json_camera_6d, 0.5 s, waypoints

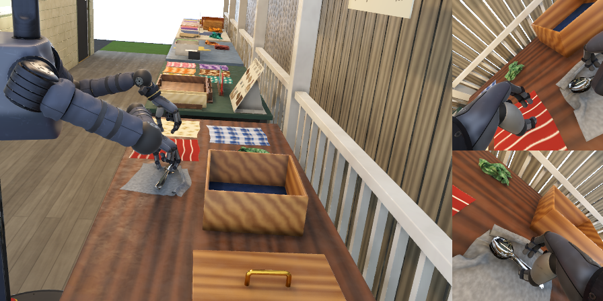R -219 58 1697, -8 94 33, 100 9 -1, 28, tips 15 25 124, 23 68 125, 6 68 125, -10 41 66, -21 39 59. L -234 -84 1863, -7 94 33, -100 -7 -3, 27, tips 15 -26 124, 24 -68 125, 6 -68 125, -10 -40 66, -22 -39 60. Base. Camera 686, 8 -94 -33
{"right": {"position": [-0.219, 0.058, 1.697], "rotation": [0.040, -0.330, 0.943, 0.996, 0.086, -0.013], "gripper": 0.028, "thumb": [0.015, 0.025, 0.124], "index": [0.023, 0.068, 0.125], "middle": [0.006, 0.068, 0.125], "ring": [-0.010, 0.041, 0.066], "little": [-0.021, 0.039, 0.059]}, "left": {"position": [-0.234, -0.084, 1.863], "rotation": [0.002, 0.332, -0.943, -0.997, -0.068, -0.026], "gripper": 0.027, "thumb": [0.015, -0.026, 0.124], "index": [0.024, -0.068, 0.125], "middle": [0.006, -0.068, 0.125], "ring": [-0.010, -0.040, 0.066], "little": [-0.022, -0.039, 0.060]}, "base": [0.000, 0.000, 0.000]}

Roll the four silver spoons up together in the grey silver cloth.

{"right": {"position": [-0.263, 0.050, 1.653], "rotation": [0.024, -0.331, 0.943, 0.997, 0.080, 0.003], "gripper": 0.028, "thumb": [0.015, 0.025, 0.124], "index": [0.023, 0.068, 0.125], "middle": [0.006, 0.068, 0.125], "ring": [-0.010, 0.041, 0.066], "little": [-0.021, 0.039, 0.059]}, "left": {"position": [-0.261, -0.045, 1.837], "rotation": [-0.107, 0.323, -0.940, -0.992, -0.103, 0.077], "gripper": 0.028, "thumb": [0.015, -0.026, 0.124], "index": [0.024, -0.069, 0.125], "middle": [0.006, -0.068, 0.125], "ring": [-0.010, -0.040, 0.066], "little": [-0.021, -0.039, 0.059]}, "base": [0.000, 0.000, 0.000]}
